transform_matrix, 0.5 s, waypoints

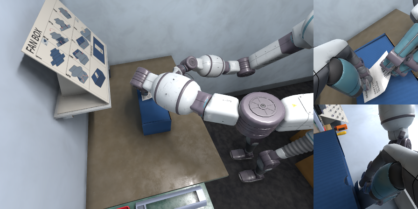R 819 -200 148, 85 19 -49, 16 79 59, 0, tips 19 56 151, 31 63 152, 6 64 152. L 896 -190 144, 0 -3 -100, -20 98 -2, 0, tips 21 -53 152, 31 -63 154, 6 -61 153. Base. Camera 851 449 846, -2 -61 -79, -100 6 -3
right matrix: -0.502 0.163 0.849 0.819 0.582 0.790 0.193 -0.200 -0.639 0.591 -0.492 0.148; gripper: 0.000; thumb: 0.019 0.056 0.151; index: 0.031 0.063 0.152; middle: 0.006 0.064 0.152
left matrix: -0.980 -0.200 -0.003 0.896 -0.200 0.979 -0.026 -0.190 0.009 -0.025 -1.000 0.144; gripper: 0.000; thumb: 0.021 -0.053 0.152; index: 0.031 -0.063 0.154; middle: 0.006 -0.061 0.153
base: 0.000 0.000 0.000

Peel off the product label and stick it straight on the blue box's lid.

right matrix: -0.502 0.162 0.849 0.819 0.582 0.790 0.193 -0.200 -0.639 0.592 -0.491 0.148; thumb: 0.039 0.086 0.135; index: 0.029 0.043 0.142; middle: 0.007 0.056 0.148
left matrix: -0.979 -0.202 0.001 0.896 -0.202 0.979 -0.025 -0.190 0.004 -0.025 -1.000 0.140; thumb: 0.021 -0.051 0.152; index: 0.030 -0.063 0.154; middle: 0.006 -0.063 0.154
